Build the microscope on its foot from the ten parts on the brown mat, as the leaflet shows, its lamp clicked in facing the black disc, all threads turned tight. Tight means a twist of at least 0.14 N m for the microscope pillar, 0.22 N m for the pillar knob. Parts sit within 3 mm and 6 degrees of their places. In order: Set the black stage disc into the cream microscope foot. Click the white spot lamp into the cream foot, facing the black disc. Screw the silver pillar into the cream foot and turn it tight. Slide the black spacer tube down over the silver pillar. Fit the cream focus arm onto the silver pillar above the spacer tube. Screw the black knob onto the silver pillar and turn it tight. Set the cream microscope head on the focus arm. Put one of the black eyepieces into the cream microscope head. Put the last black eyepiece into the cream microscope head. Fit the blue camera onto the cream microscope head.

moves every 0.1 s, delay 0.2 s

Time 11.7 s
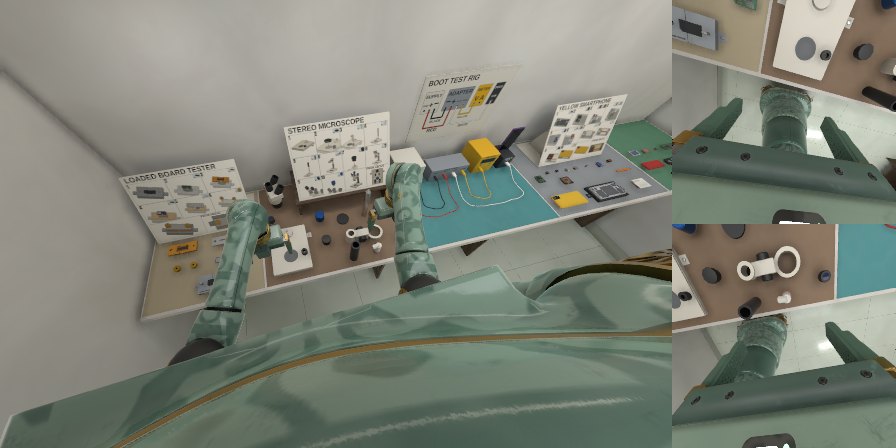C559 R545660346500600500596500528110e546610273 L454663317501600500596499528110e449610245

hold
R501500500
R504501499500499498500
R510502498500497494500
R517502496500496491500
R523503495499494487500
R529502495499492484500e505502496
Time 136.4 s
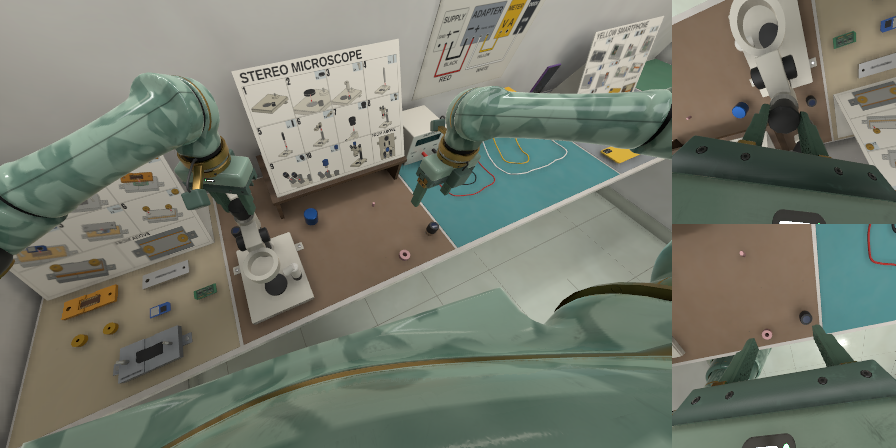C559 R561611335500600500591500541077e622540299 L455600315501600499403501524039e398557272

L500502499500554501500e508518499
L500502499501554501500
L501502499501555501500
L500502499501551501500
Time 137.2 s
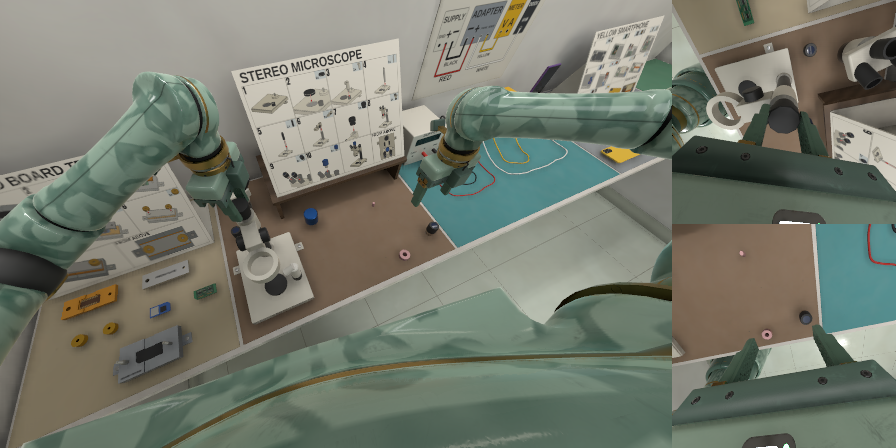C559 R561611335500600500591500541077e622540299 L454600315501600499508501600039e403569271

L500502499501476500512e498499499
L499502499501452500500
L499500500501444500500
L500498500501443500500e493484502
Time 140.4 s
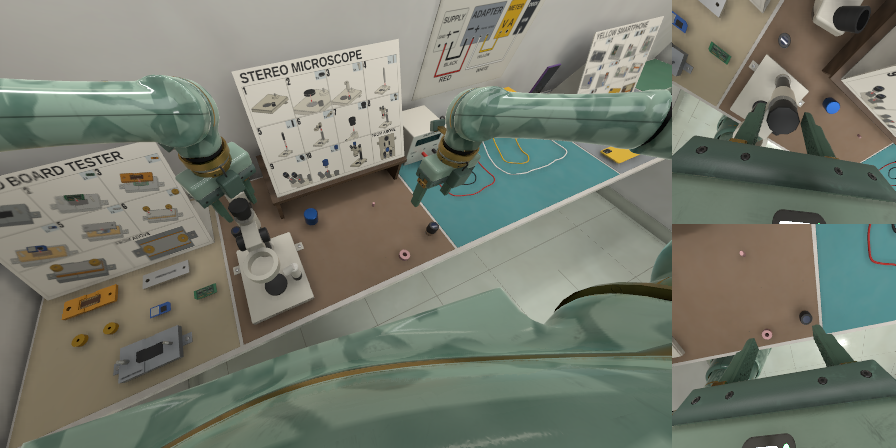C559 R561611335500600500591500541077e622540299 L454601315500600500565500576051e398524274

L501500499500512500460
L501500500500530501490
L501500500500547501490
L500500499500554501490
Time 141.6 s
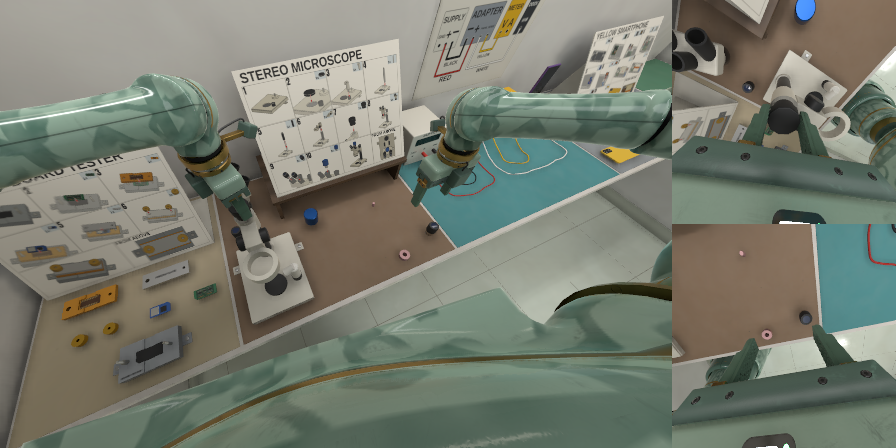C559 R561611335500600500591500541077e622540299 L455601315501600499557498418039e396538273

L499500500502555502500
L499501500501556502500
L499501500501556502500
L499501500501556501500
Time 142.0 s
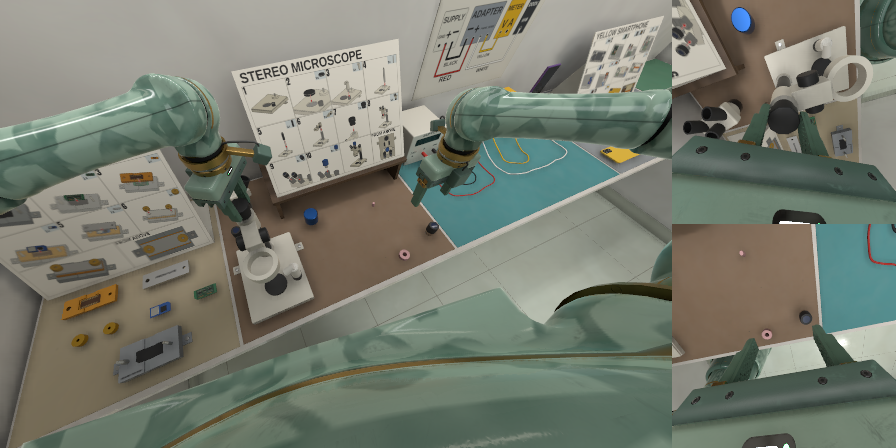C559 R561611335500600500591500541077e622540299 L455601315501600499475499403039e396545273

L499501500501555501500e502518498
L499501500501555501500
L499501501501556501500
L499501501501556501500
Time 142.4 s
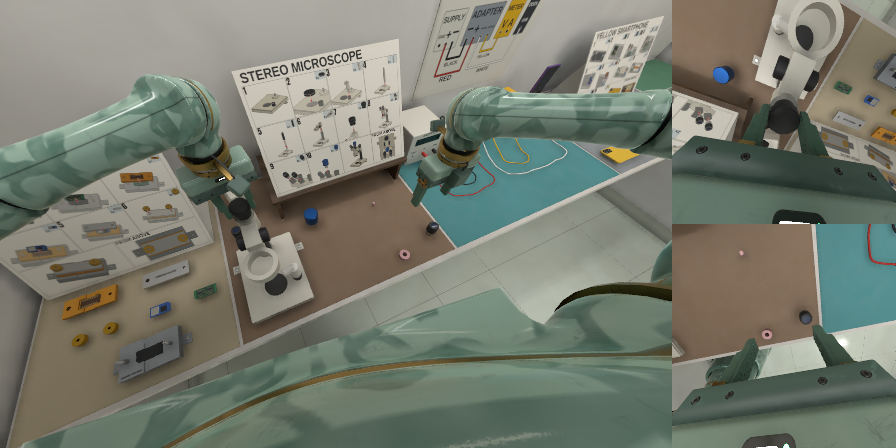C559 R561611335500600500591500541077e622540299 L455600315501600499411500455039e397551272

L499501500501556501500e505518498
L500501500501556501500
L500501500501556501500
L500501500501556501500
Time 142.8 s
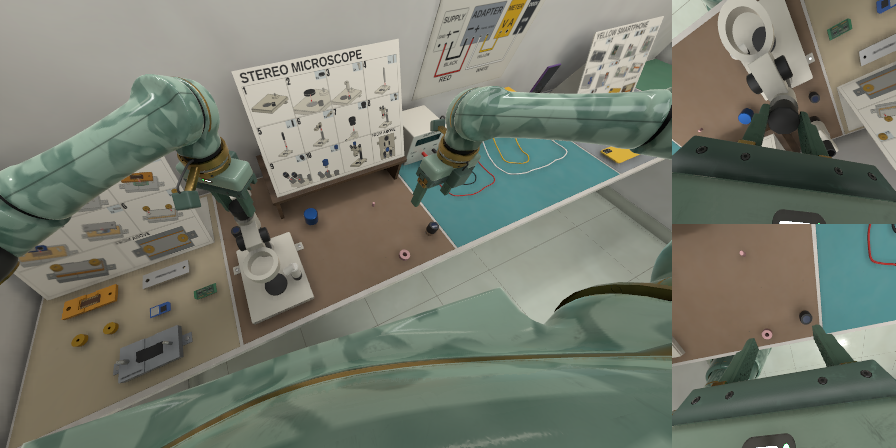C559 R561611335500600500591500541077e622540299 L454600315501600499408501539039e398558272

L500501500501556501500e509519498
L500501500501555501500
L501501500501552501500
L501501500501533501500
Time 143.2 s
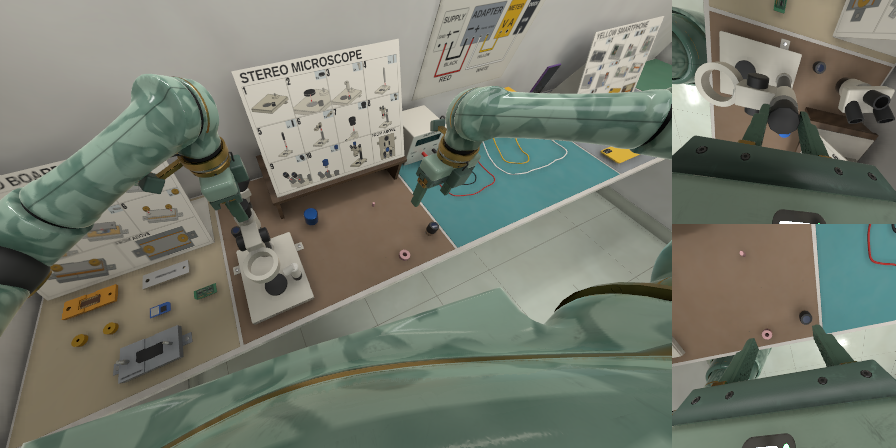C559 R561611335500600500591500541077e622540299 L454600315501600499469501595039e401565271

hold
hold
hold
L500500500500500500500
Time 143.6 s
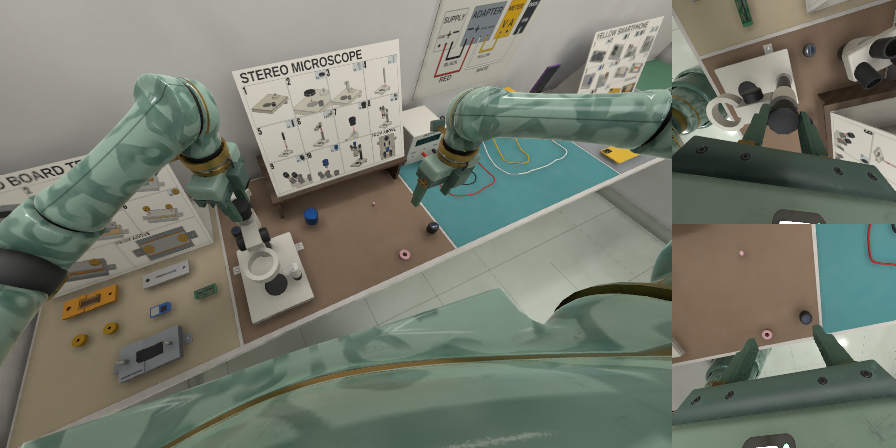C559 R561611335500600500591500541077e622540299 L454600315501600499508501600039e403569271

hold
hold
hold
L500501499501475500512
L501501499501451500500
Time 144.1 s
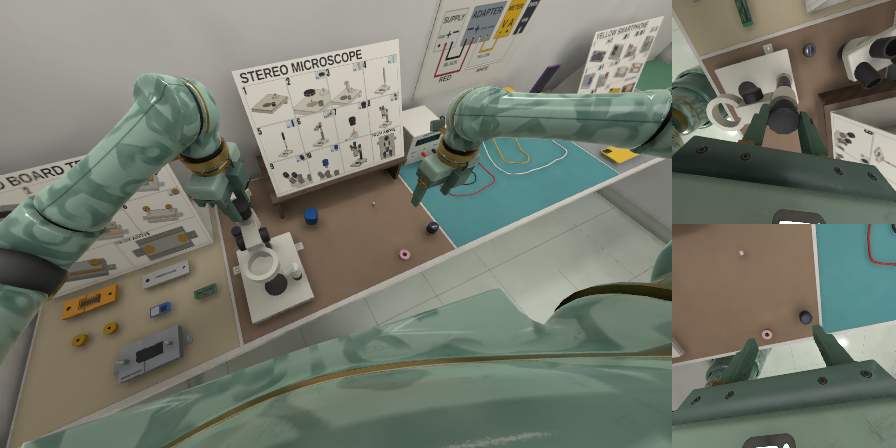C559 R561611335500600500591500541077e622540299 L454600315501600499508501600039e403569271

L501501499501444500500e493487501
L500501500501443500500
L500501500501442500500
L500500500502443500500
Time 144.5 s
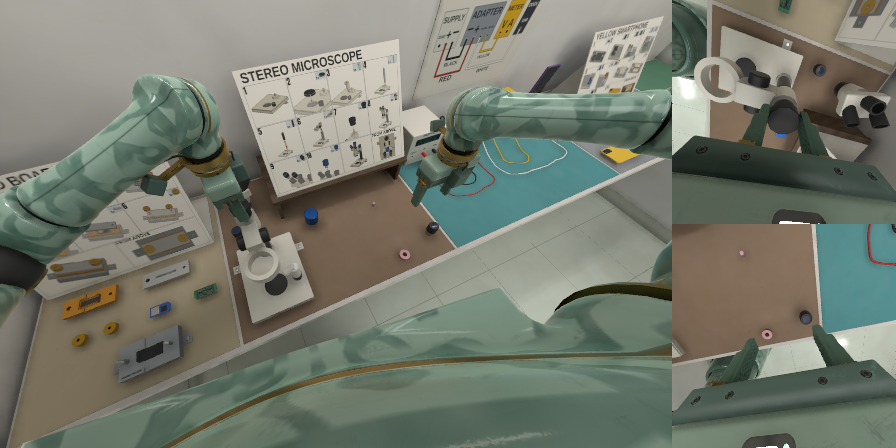C559 R561611335500600500591500541077e622540299 L454601315500600499443501582044e401564271

L500499499502443499500
L501499499501444499500e496487501
L500499500500444499500
L500499501500443499500
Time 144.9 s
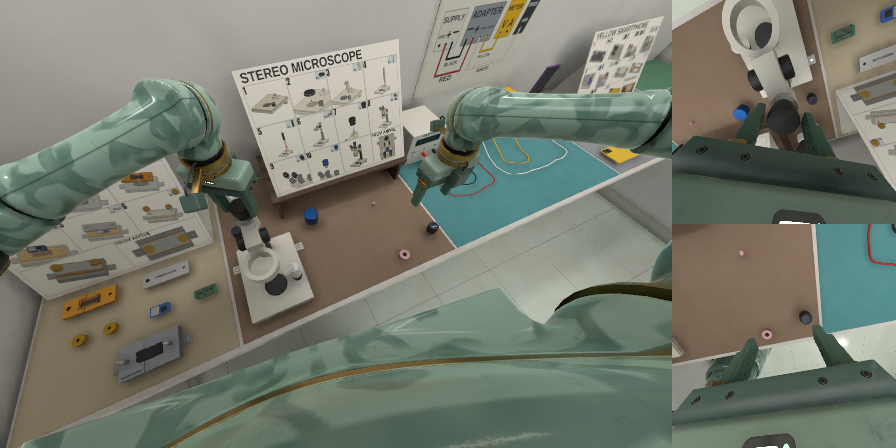C559 R561611335500600500591500541077e622540299 L454601315500600501400500509051e398557272

L500499500501443499500
L500499499501443499500
L500499499500444499500
L500499500500444499500e500488502
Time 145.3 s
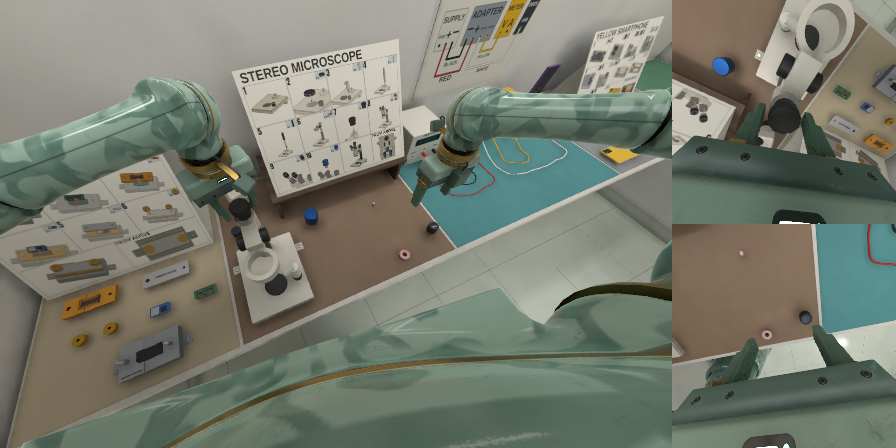C559 R561611335500600500591500541077e622540299 L454601315500600501429501429051e396550272

L500499500500444499500
L500500499500444499500
L500499499501444499500
L500499500501443499500
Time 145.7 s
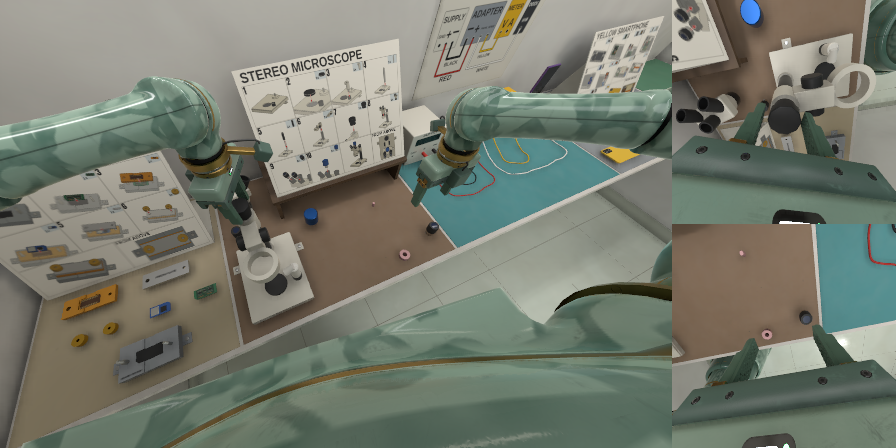C559 R561611335500600500591500541077e622540299 L454601315500600500508500400051e396543273

L500499500500443499500
L501499500500444499500
L501499499501444499500
L500499499501443499500
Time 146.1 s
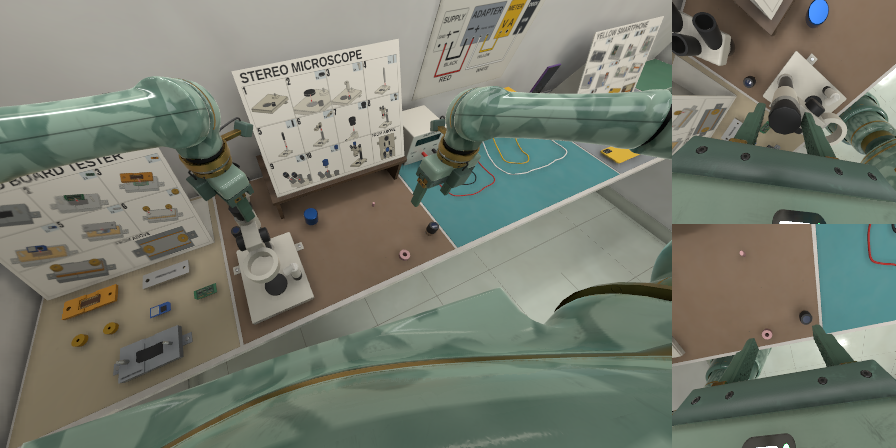C559 R561611335500600500591500541077e622540299 L454601315499600500581500442051e396536274

L500500500500444498500
L500500500500444498500e502489500
L500499499501443499500
L500499499501447499500
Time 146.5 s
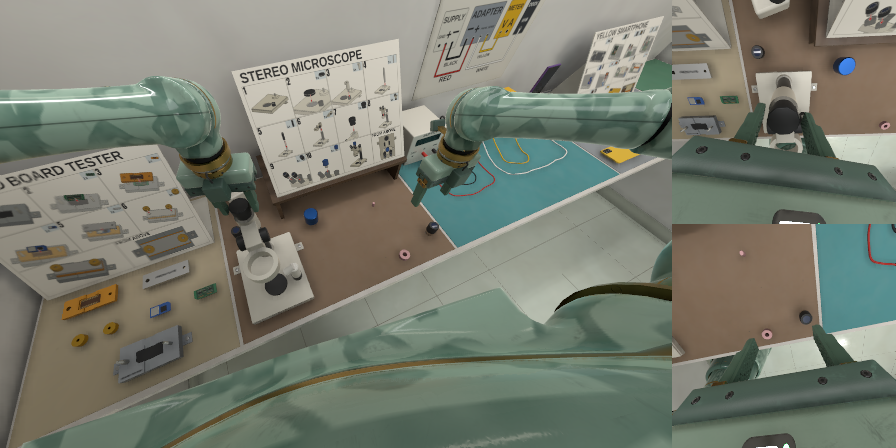C559 R561611335500600500591500541077e622540299 L454601315500600500597500524051e397529274

L500499500500468499500
L500499500500489500500
hold
hold
